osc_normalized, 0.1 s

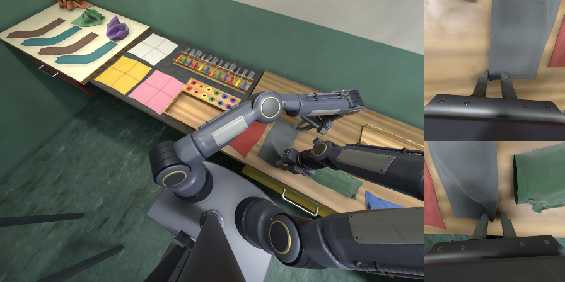R 311 -159 845, 1 21 -98, -6 -98 -21, 26. L 536 -172 844, 1 21 -98, 6 98 21, 26. Base. Head 30 66. Camera 24 28 1464, 35 20 -91, 50 -87 0

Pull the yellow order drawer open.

[-0.002, -0.008, 0.019, 0.000, 0.000, 0.000, 0.53, -0.002, -0.004, 0.019, 0.000, 0.000, 0.000, 0.54, 0.000, 0.000, 0.000, 0.000, 0.000]
